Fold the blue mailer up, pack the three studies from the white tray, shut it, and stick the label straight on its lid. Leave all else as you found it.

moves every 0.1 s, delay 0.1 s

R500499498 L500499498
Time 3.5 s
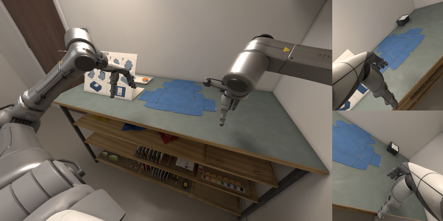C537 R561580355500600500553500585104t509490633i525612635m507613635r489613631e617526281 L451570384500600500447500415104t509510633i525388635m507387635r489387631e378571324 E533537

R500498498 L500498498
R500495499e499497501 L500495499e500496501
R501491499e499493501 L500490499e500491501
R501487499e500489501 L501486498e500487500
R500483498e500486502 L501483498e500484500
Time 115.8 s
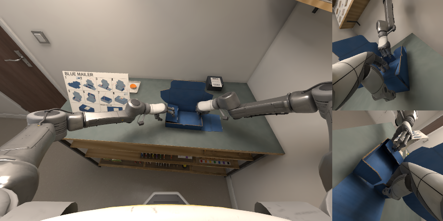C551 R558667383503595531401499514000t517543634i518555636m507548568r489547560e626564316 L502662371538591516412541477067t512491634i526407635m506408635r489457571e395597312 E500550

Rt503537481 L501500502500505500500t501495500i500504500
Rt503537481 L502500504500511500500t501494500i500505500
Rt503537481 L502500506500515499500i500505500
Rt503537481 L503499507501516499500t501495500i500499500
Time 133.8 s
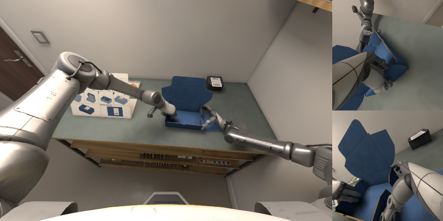C551 R555667376407534511512500599104t506460614i525642612m506643612r488643609e635602282 L503669379488593536402483510019t517462632i527426635m508428634r489453560e427560337 E500550

R497499500 Lt491472488
Lt491472488
Ri500499501m500499501r500499501 Lt491472488
Rt500503502i500496505m500495505r500495505 Lt491472488m500510497
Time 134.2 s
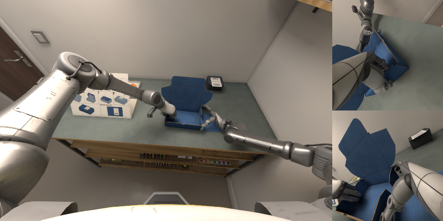C551 R554667376407534511512500599104t506460614i525642612m506643612r488643609e635602282 L503669379488593536402483510019t517463633i527427634m508428634r489453560e427560337 E500550

Rt501507505i500492508m500492508r500492508 Lt491472488
Rt501509509i500490510m500490510r500489509 Lt491472488
Rt501510510i500499500m500489510r500489509 Lt492471487
Ri500500498r500489508 Lt492471487
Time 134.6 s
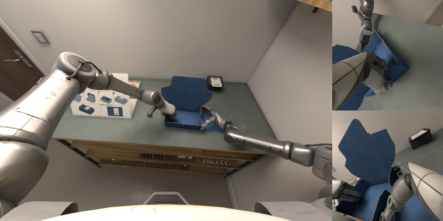C551 R555667376407534511512500599104t506462617i525638618m506635621r489633617e635602282 L503669379488593536402483510019t516463633i527428634m508429635r489453560e427560337 E500550

Rt500509507i499494503m500497500r500496504 Lt492470487m499508497
Rt500508504i500492506m499495500r500499500 Lt492470487i498513497
Rt500508503r500498501 Lt492470487
Rt500508504i500496503 Lt492470486
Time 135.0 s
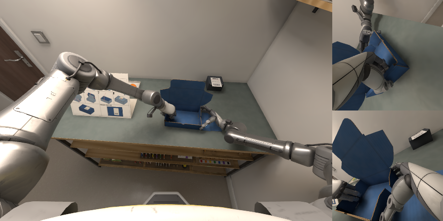C551 R555667376407534511512500599104t506465620i525634620m507633622r488629621e635602282 L502669380488593536402483510019t516463633i527428635m508429634r489453560e427560337 E500550

Rt500509505i500498501r500499500 Lt492470487i498513496
Rt500510506r500498501 Lt492470487
Rt500510506 Lt492470487
Rt500510506r501499500 Lt492469486
Rt499509506i500499501r501499501 Lt492469486
Rt499509506 Lt491473488i498511496m500506497
Rt499509506r500499501 Lt492479492i499508497m500503498
Rt499510506r500498501 Lt493484494i499505498m500501499
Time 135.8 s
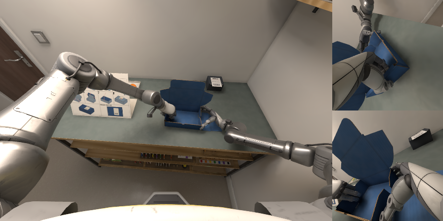C551 R555667376407534511512500599104t506465619i525634620m507633622r489629622e635602282 L502669380488593536402483510019t516464633i526429634m508430634r489453560e427560337 E500550

Rt499510506r500497501 Lt494488496i499503499m499499500
Rt499510506 Lt495490497i499502500m499498501
Rt499510506r500498501 Lt495491498i500502500
Rt499510506 Lt496492498i500501500m499500500
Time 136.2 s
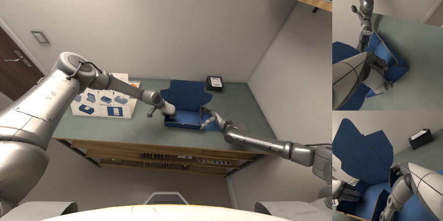C551 R555667376407534511512500599104t506465619i525634620m507633622r488628622e635602282 L503669379488593536402483510022t516466634i525427635m507428634r489453560e427560337 E500550

Rt499510506m499496501 Lt496492498
Rt499510506r501498501 Lt497492498
Rt499507503m500497501 Lt497492498m500499500
Rt499506503r501498501 Lt497492498
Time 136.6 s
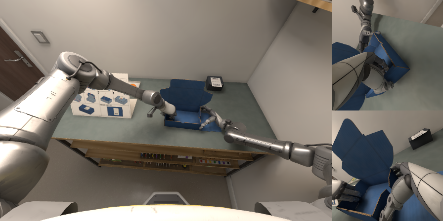C551 R555667376407534511512500599104t506467621i525633621m506632623r489628622e635602282 L503669379488593536402483510023t516467634i526427635m506428634r489453560e427560337 E500550

Rt498506503 L500499499t498481494i500503500m500503499r500501501
Rt498506503r500498501 L499499501501501500500t500470488i499509498m500509497r500501502
Rt498505503m499496501 L498500502t501464483i499513496m500512495r500501501
Rt498505503 L499500502500501499500t500468485
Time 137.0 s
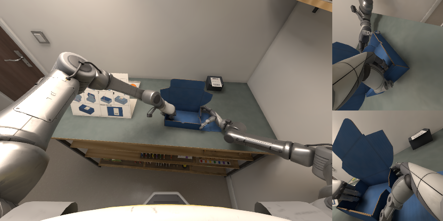C551 R555667376407534511512500599104t506468621i525633621m507632623r489627622e635602282 L502669380488592536402482511014t517461633i525431634m506433633r489454562e427560337 E500550

R496499499t498506503m500497501 L501499501t499471487i499508498m500507498r500499499
Rt498506503 L503498500500501500500t499475489
Rt498506503 L503499499t498474488i499507498m499506498
Rt498506503 Lt498474487m499507497r500500499
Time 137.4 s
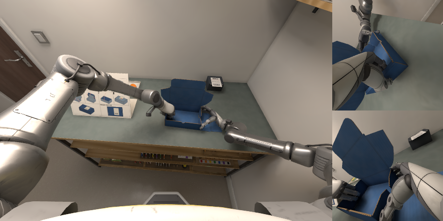C551 R555667376407535511512500599104t506467620i525633621m506631622r488628622e635602282 L501669381488592536402482512005t518456632i525435633m507436632r489453561e425562337 E500550

Rt497506503 Lt498473487
Rt497505503 Lt498473487
Rt497505503 Lt498473487
Rt497505503 Lt498473487i499507498
Rt497505502r501497501 Lt497473487
Rt497505502 L503501499500500498500t496479491i499504499m500504499
Rt497505502 L503504499500500497500t495483493i499502500m500502500
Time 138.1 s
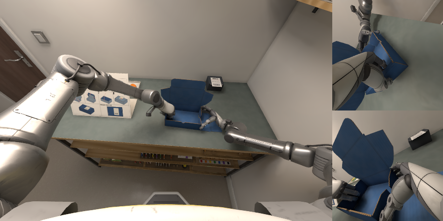C551 R555667377407535512512500599104t506467621i525633621m506631622r488628622e635603282 L501669381488592536402482512004t518456632i525435633m506436632r489453560e425562337 E500550

Rt497505503r501498501 L502507500500501496500t494485494i500501500m500501500
Rt496505503 L502510500499501496500t494487494i500499500m500499500
Rt496505502 L502511500499500495500t493488495
Rt496505502 L502510500499500495500t493488496i500498501m500499501
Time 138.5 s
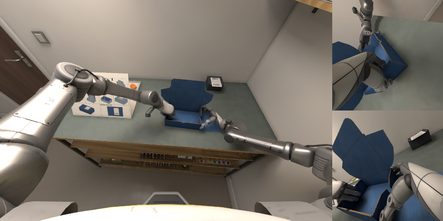C551 R555667377407535512513500599104t506467621i525633621m506631622r488628622e635603282 L502671382493593536402487513006t517458632i525435634m506436632r489453560e422568336 E500550

Rt496505502 L501512500499500495500t501487496i499502500
Rt496505502 L501514500499501495500t501486496
Rt496505502r501497501 L500515500t501485495
Rt496505502 L499514500499500498500t501484495
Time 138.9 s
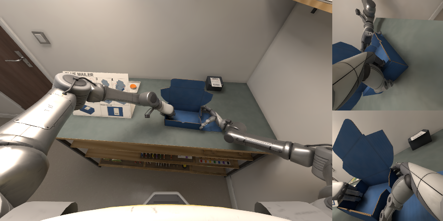C551 R555667377407534512513500599104t506467621i525634621m506632622r488628622e635603283 L503672383499593536401493514012t516462634i524435634m506435633r488453558e418576334 E500550

Rt496505502 Lt501484495
Rt496505502 Lt501484495m500499500
Rt496505502 Lt501484495
Rt496505503 Lt501487496i501499500m500498500
Rt496505503 Lt501489497i501498500m500498501
